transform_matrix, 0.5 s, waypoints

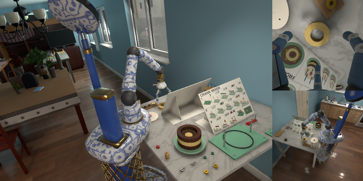R 496 -27 119, 0 0 -100, 98 -21 0, 128, tips 0 -72 147, 62 36 146, -62 36 146. Base. Camera -786 -729 876, 72 56 -41, 55 -82 -16
matrix: 0.213 0.977 -0.001 0.496 0.977 -0.213 0.003 -0.027 0.003 -0.002 -1.000 0.119; gripper: 0.128; thumb: 0.000 -0.072 0.147; index: 0.062 0.036 0.146; middle: -0.062 0.036 0.146
base: 0.000 0.000 0.000

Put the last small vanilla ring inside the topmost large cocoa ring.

matrix: 0.239 0.971 0.006 0.499 0.971 -0.239 0.007 -0.024 0.009 0.004 -1.000 0.073; index: 0.063 0.036 0.147; middle: -0.063 0.036 0.147
